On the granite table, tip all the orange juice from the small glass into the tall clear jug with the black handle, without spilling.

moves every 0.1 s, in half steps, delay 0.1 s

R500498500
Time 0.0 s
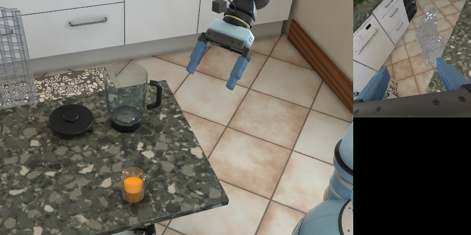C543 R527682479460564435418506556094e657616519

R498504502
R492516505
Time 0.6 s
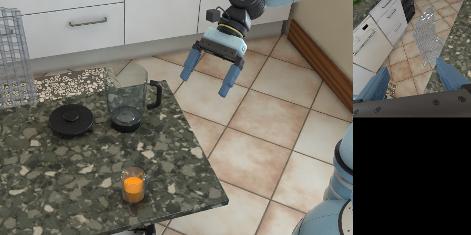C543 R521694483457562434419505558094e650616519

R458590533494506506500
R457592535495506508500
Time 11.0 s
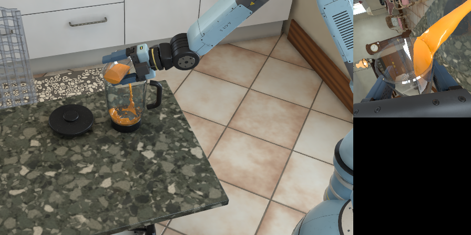C543 R461739555405530492531594486070e592639550

R501494514470508500500
R501494514468510500500
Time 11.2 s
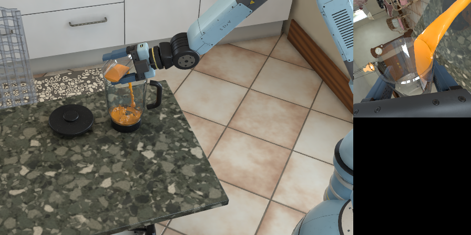C543 R461738556405529492530592475070e592640553

R501490516466510503500
R501488516466510503500e506504522
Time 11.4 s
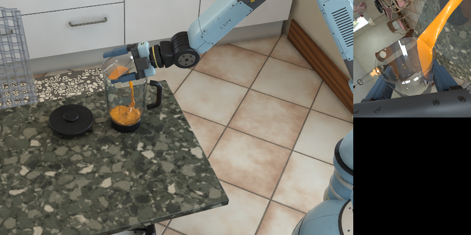C543 R461738558404528492528588462070e593641556

R503488518464510501500
R503488516464510501500
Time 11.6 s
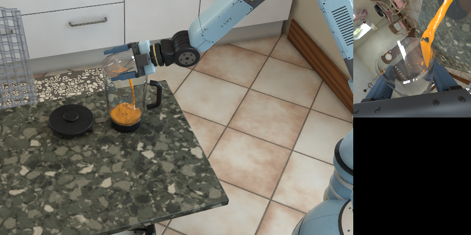C543 R461737560404526492526582449070e594641558

R504488520464508503500
R503488514468508502500
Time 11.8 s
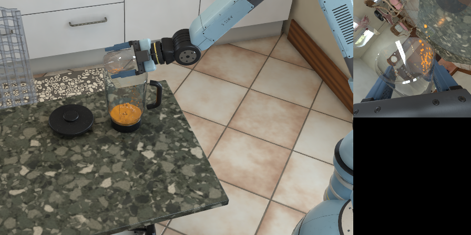C543 R461736562403524492524575438070e595642562

R503490512474506500500
R502492506480504502500
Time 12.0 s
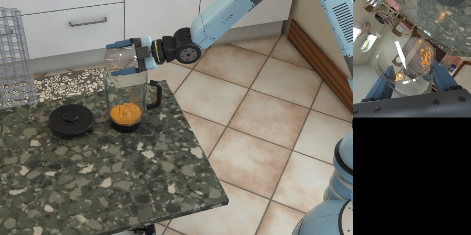C543 R461735563403523492522568430070e596642564

R502494506488502501500
R502496502494502500500
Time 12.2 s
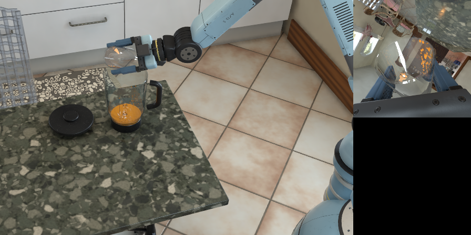C543 R462735564403523492521564426070e597642566

R500496500
hold
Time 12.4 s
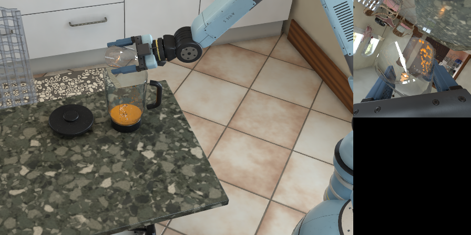C543 R462735564403522492520564426070e597642566

hold
hold
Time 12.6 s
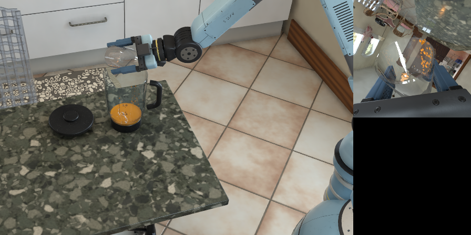C543 R462735564403522492520564426070e597642566

hold
hold
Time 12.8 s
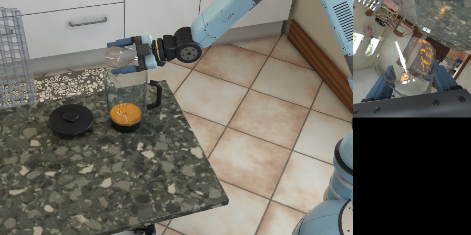C543 R462735564403522492520564426070e597642566

R500498496506498500500
R499500492516496499500
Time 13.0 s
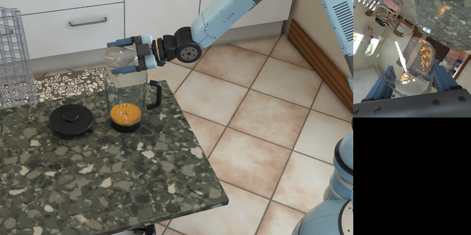C543 R462735564403523492521565427070e597642565

R499504486528492500500
R496508480540490499500
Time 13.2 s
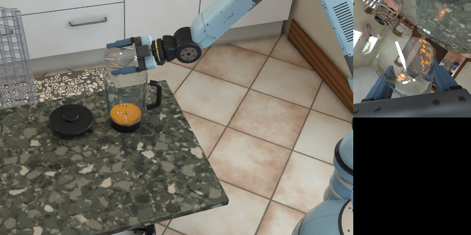C543 R461735562403524492523572434070e596642563

R496512476550488498500
R496510472556486498500
